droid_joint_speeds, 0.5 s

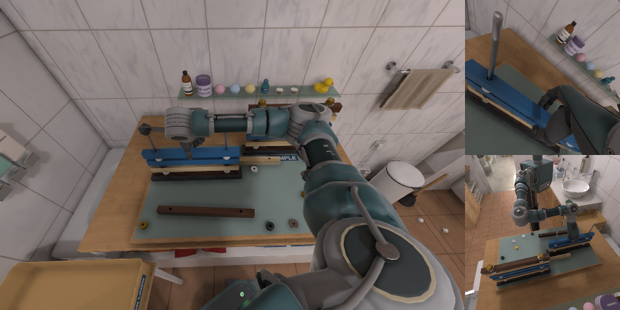R joints 73 43 -81 106 45 -92 90, 567 -144 1025, -7 4 -100, 87 -49 -8, 40, tips 15 20 124, 23 74 125, 7 74 125, -10 39 64, -22 39 59. Torso joints 798. Base. Head -32 50. Camera 120 -45 1516, 55 -34 -76, -53 -85 0

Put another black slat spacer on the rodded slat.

[0.20, 0.40, 0.24, 0.27, 0.45, 0.17, -0.59, 0.58, 0.000, 0.000, 0.000, 0.000, 0.000, 0.000, 0.000, 0.000, 0.000, 0.000, 0.003, 0.004, 0.000, 0.000, 0.000, 0.004, 0.000, 0.000, 0.000, 0.00, 0.00]
